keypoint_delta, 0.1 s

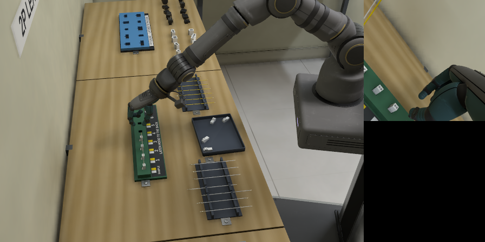R -128 769 943, -13 99 6, -97 -12 -20, 9, tips 13 24 105, 13 55 105, 5 37 62. Base. Camera 1647, 0 63 78, 100 0 0

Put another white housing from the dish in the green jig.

R519496504450486547453481521t500500500i500500500m500500500 B500500500
